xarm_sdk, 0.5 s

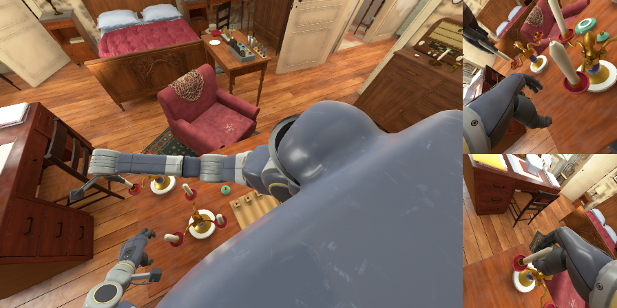R 574 94 293, 0 -1 -100, 96 29 0, 11, tips 15 32 124, 23 58 125, 6 59 125, -10 43 56, -22 42 51. L 302 151 203, 0 0 -100, -86 51 0, 65, tips 15 -6 124, 24 -87 126, 6 -87 125, -10 -40 66, -22 -39 60. Base. Head -45 57. Camera 82 -48 871, 38 -38 -84, -71 -71 0
right.set_servo_cartesian([574.3, 94.1, 292.9, -179.7, 0.2, 106.8])
right.set_gripper_position(100)
right.move_thumb(14.9, 32.4, 124.1)
right.move_index(23.3, 58.1, 125.3)
right.move_middle(6.1, 59.4, 125.2)
right.move_ring(-10.0, 42.9, 55.9)
right.move_little(-21.8, 41.5, 51.0)
left.set_servo_cartesian([301.8, 151.4, 203.5, -179.8, -0.2, -120.5])
left.set_gripper_position(578)
left.move_thumb(14.8, -6.5, 124.4)
left.move_index(23.9, -86.9, 125.6)
left.move_middle(6.4, -86.7, 125.4)
left.move_ring(-10.2, -40.2, 65.9)
left.move_little(-21.6, -38.8, 59.8)
base.move(0.0, 0.0, 0.0)
head.move(-45.0, 57.3)

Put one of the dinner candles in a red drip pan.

right.set_servo_cartesian([574.8, 94.9, 281.4, -180.0, 0.1, 107.4])
right.set_gripper_position(0)
right.move_thumb(15.9, 46.4, 120.1)
right.move_index(22.4, 50.1, 122.3)
right.move_middle(6.1, 52.4, 122.2)
right.move_ring(-10.1, 43.1, 55.8)
right.move_little(-21.4, 41.5, 50.9)
left.set_servo_cartesian([301.9, 151.2, 203.4, -179.8, -0.1, -120.5])
left.set_gripper_position(581)
left.move_thumb(14.9, -6.1, 124.4)
left.move_index(23.9, -87.1, 125.6)
left.move_middle(6.4, -86.9, 125.4)
left.move_ring(-10.3, -40.3, 65.1)
left.move_little(-21.3, -38.7, 59.9)
base.move(-0.1, -0.1, 0.0)
